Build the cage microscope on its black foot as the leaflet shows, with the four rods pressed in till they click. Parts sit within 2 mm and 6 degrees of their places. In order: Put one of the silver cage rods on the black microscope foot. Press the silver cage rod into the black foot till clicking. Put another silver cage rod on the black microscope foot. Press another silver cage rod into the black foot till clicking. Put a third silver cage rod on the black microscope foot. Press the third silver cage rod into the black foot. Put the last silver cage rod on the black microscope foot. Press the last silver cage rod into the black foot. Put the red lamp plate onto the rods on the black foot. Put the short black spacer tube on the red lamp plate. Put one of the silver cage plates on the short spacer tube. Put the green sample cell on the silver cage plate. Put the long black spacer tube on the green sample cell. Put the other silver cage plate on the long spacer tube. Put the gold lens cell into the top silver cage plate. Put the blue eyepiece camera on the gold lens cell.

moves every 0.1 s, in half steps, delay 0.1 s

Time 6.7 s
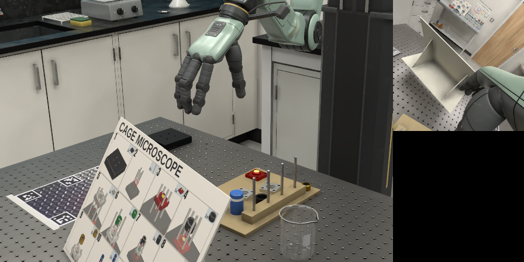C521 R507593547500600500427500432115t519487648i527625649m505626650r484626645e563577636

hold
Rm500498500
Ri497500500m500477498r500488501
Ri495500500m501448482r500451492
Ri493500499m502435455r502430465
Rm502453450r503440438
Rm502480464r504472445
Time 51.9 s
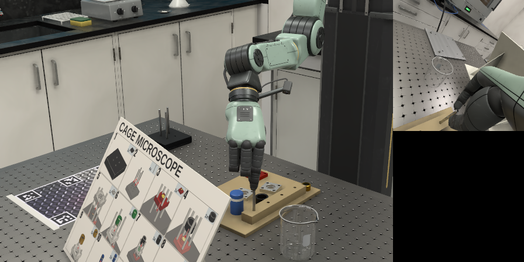C521 R525636540500600496492496400004t519539649i521573650m508552589r487549579e567583646

hold
R500500500t500503500i500497500
Rt500507500i500494500
hold
Rt500507500i501494500
R500498500i501494500
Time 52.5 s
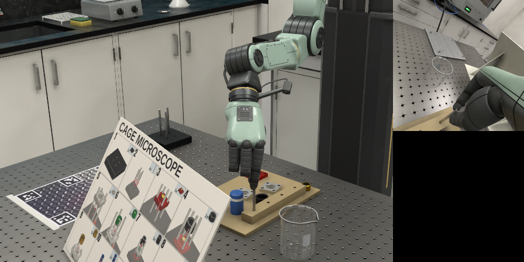C521 R525637540500600496492496400000t519545649i522568651m508552589r487549579e567583647

R500490500t501505498i501495498m500500499r500500499
R500482500t501507497i501492497m500500496r500500496
R499472504t501508497
R497466514t501510497i501490497m500500496r500500496
R488472545m500500496r500500497
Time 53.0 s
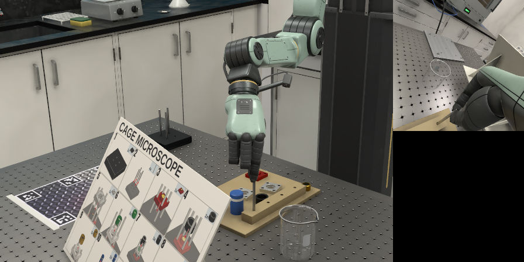C521 R525632541499600495492495400000t519546649i522566651m508553586r487549576e567583647

R479482576t501511497m500500496r500500497
R475490594i502490497m500500496r500501497
R473494599m500500496r500501497
R472498600r500501497
R470500601m500500497r500501497
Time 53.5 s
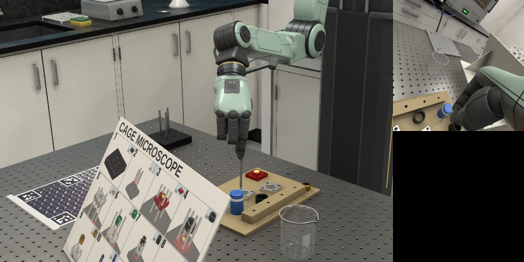C521 R519628563499600495492495400000t519547649i522566651m508553580r487550571e571588659

R470500601
R469500600m500501498r500501498
R466500600
R465500599
R465502599
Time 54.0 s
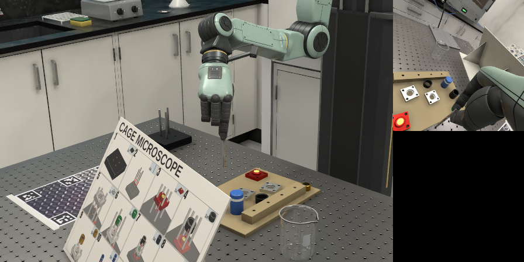C521 R510627591499600495492495400000t519547649i522566651m508554577r487551568e575591672

R462502599
R459502599
R458502597
R456504596
R455504594
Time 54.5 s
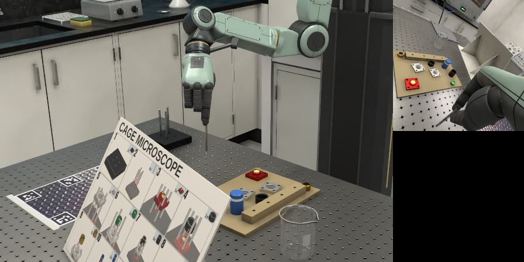C521 R499627618499600495492495400000t519547649i522566651m508554577r487551568e576591678

R454502596t502510498m500500499r500501500
R454502596
R452504594
R451504593
R452502589
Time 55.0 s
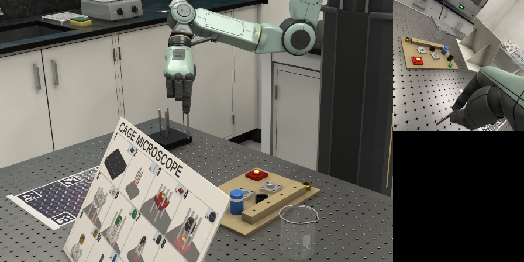C521 R486628644500600495492495400000t519547650i522566651m508554576r487552568e569590681

R455502580
R467502560
R478500538
R490500518501498501500
hold
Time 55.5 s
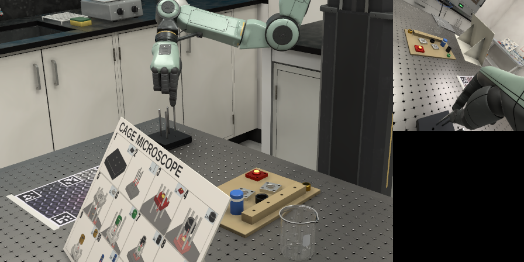C521 R477629661500600495492495400000t519547650i522566651m508554576r487552568e559588686

hold
Rt503510497
hold
R503506503499502501500
R503514506496502501500
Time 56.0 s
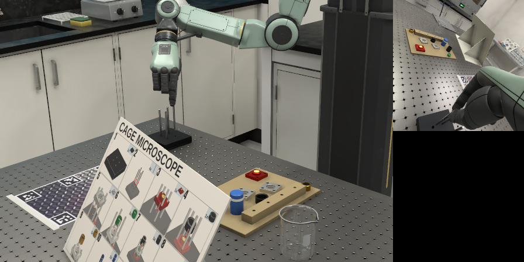C521 R477629661499600495493495400000t520547650i522566651m508554576r487552568e558587686

R501518504
R500518503
R501518501
R500516500
R500510500
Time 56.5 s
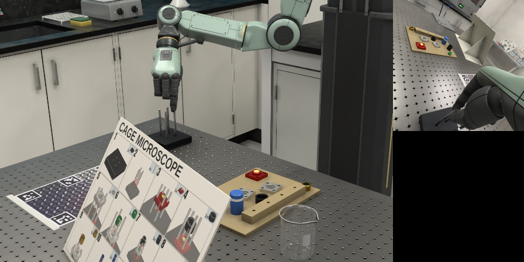C521 R477634662499600493492493401000t520547650i522566651m508554576r487552568e560588687

hold
hold
hold
R501502499
R501494499
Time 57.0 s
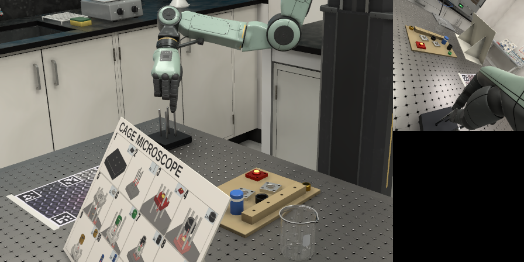C521 R477634662498600493492493401000t520547650i522566651m508554576r487552568e560588686

R500486500
R500478500
R500480500
R500486500
hold
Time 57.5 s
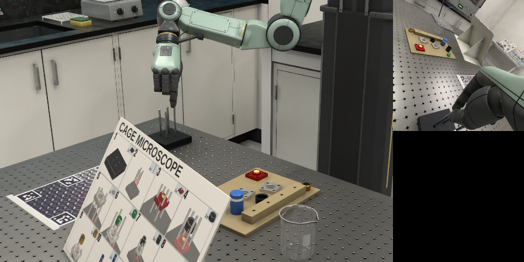C521 R477629662499600494492493401000t520547650i522566651m508554576r487552568e560588687

hold
hold
R500504500500500503500
R501510501
R501516501500500503500
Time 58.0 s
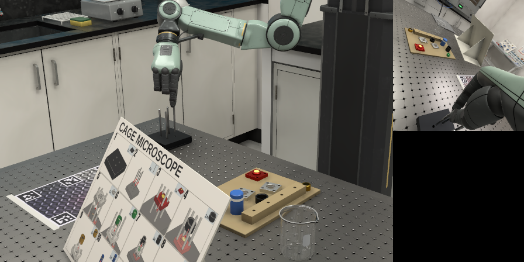C521 R477630662497600493492493401000t520547650i522566651m508554576r487552568e560588686

R500520500
R500520500
R500516500
R500510500
hold
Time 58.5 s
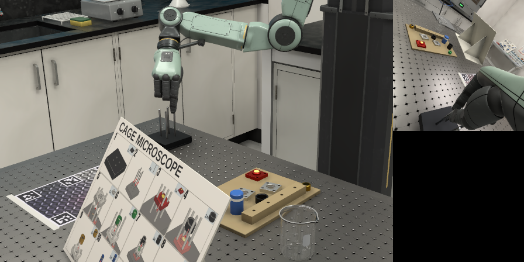C521 R477635662497600493492493401000t520547650i522566651m508554576r487552568e561588686

R503500500
hold
R500500500t502507498i501492498
R500508500t500502499i500497499
R500516500t500499500i500500499
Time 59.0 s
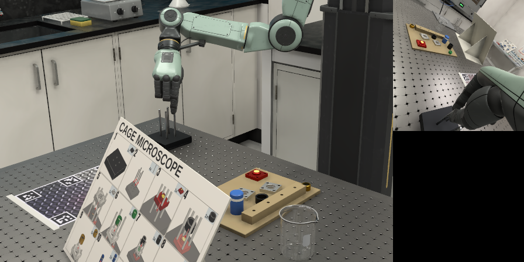C521 R477635662496600493492493401000t520547650i522567651m508554576r487552568e561588686

Ri500501500
R500502500i500501500
Rt500499500i500501500
R500498500t500497500i500503500
R500488500t500493499i499506499m500499503r500499503
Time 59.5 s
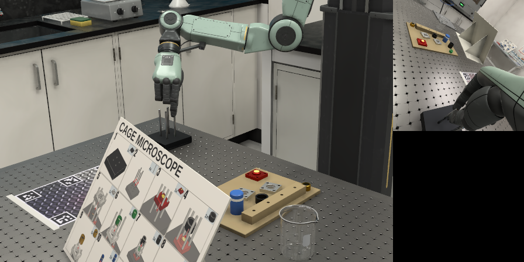C521 R477637662497600493492493401000t520545650i522569651m508554576r487552568e561588686

R500476497m500500505r500499506
R500472492507500499500t500497499i499502499m500497507r500499506
R499474484513500496500m500499508r500499507
R499486473520500495500m500500505r500499505
R498502469523500495500i500499500m500501505r500498505
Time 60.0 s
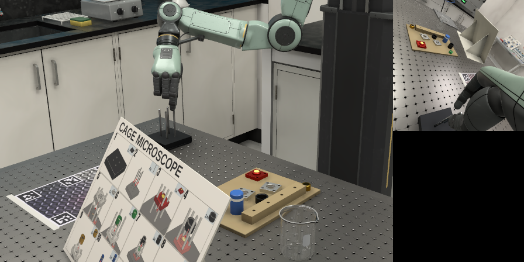C521 R477631660498600500492500400003t520540649i521573650m508551584r487550576e560588685

R499510479516500496500
R500514492506500497500m500500503
R501514499
R503518500500500500500
R500522500m500500501
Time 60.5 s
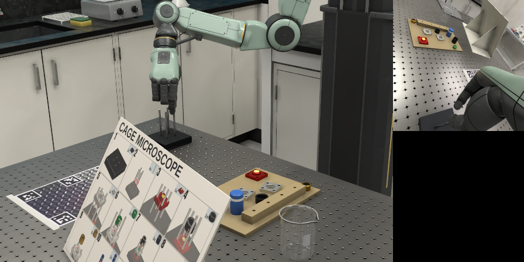C521 R477633656501599511492511401003t520540648i521573650m508552589r487548579e558587682

R500524500
hold
R503520500t499500501
R503502500
R501484499t499500501
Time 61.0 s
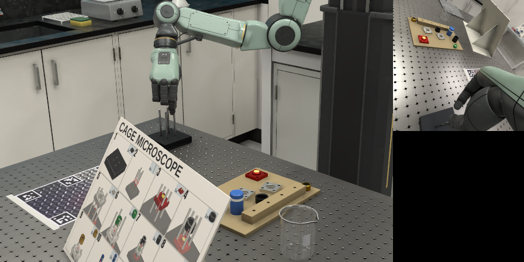C521 R477633656501599512492512401003t519540649i521573650m508552590r487548579e558588682

R500482500
hold
hold
hold
R509502486500504497500t501499499i500501500
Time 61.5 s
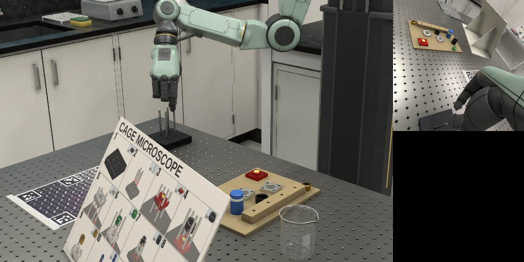C521 R477630656501599510492510401003t519540649i521573650m508552590r487548579e558587682

R522504471497510494500t500495499i499504500
R540510452494516491500t500492500i499508500
R556516437494522489500t500492500i499508500
R562520429493524487500
R562522426492524486500
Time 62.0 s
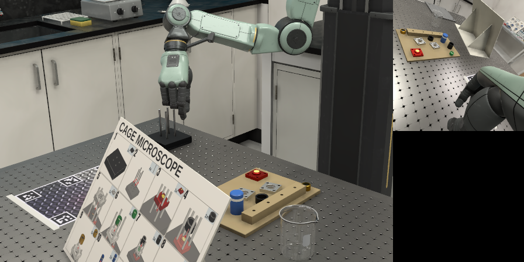C521 R488633644510599507479509403014t519532649i520580650m508552590r487548579e566590681

R560526427490524487500
R562526429489524489500
R563526427489524489500
R563524427489526489500
R563526430487526490500
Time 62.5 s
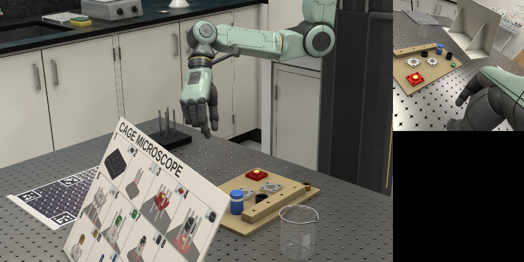C521 R506640623522597495457505410016t519531648i520581650m508552590r487548579e581592681

R563526430487524490500
R563526430486524489500
R562526429486524491500
R560526433485524493500
R556524440486522494500
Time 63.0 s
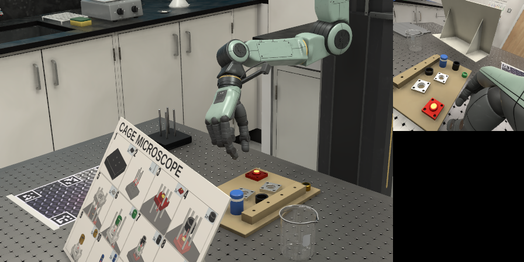C521 R523647603529593479438501422016t519531648i520581650m508552590r487548579e595592686

R540518455490516496500
R524512471492510497500
R511506486
hold
hold
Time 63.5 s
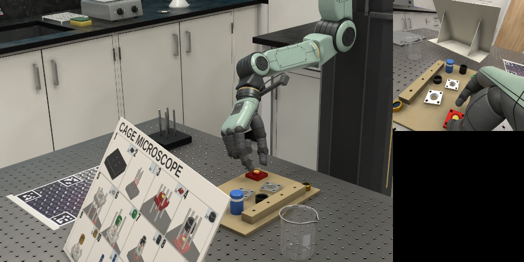C521 R531650594529591469430498429016t519531648i520581650m508552590r487548579e599592690

hold
R500508500
R500514500
R499518499
R497516500
R500512500
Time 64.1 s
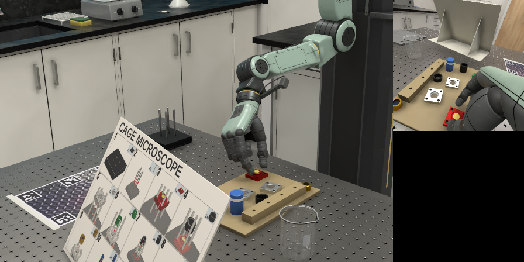C521 R531653594529591469430498429016t519531648i520581650m508552590r487548579e599592690

R500506500
R500502500
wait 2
Rt500503500i500497500
Rt500505500i500495500
hold
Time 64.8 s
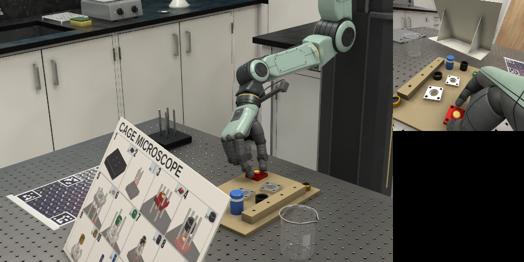C521 R531655594529591469430498429015t520532649i520580650m508552590r487548579e598592690

Rt500504500i501495500
Rt500504500i501495500
Ri500499500
Rt499504500
Rt499501500i500497499
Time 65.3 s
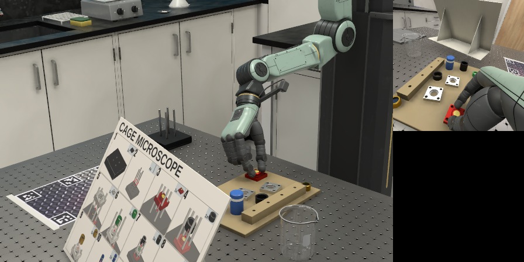C521 R531655594529591469430498429007t520538649i521576651m508552590r487548579e598592690

Rt500504498i501492498m500500498r500500499
Rt499505498i501491498m500499496r500500496
R500498500t500506498
R500494500t500506499i501493498m500500496r500500496
R491484511t500505499m500500496r500500497
R476468529t500504499i501495499r500501497
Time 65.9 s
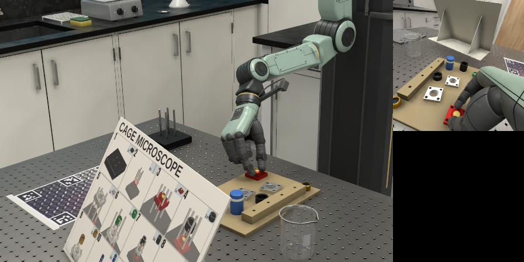C521 R531654594529591469430498429008t520536649i521575650m508552585r487548575e598592690

R458460549501502499500m500501497
R443460564
R434462573500502500500m500501500
R433466577500502500500
R431468578501502499500t500505499i500494499m500500499
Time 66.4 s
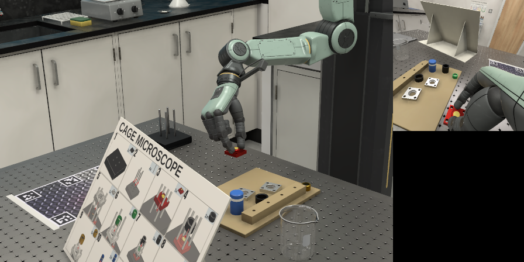C521 R517643610528590468429498430008t520536649i521574650m508553582r487549572e599592687

R431470578503504500500t501506499i501494498r500501499
R431472578t501507499i501493498m500500498r500501498
R431472581503502500500m500500498
R431472581501502499500r500501498
R430474580m500501498
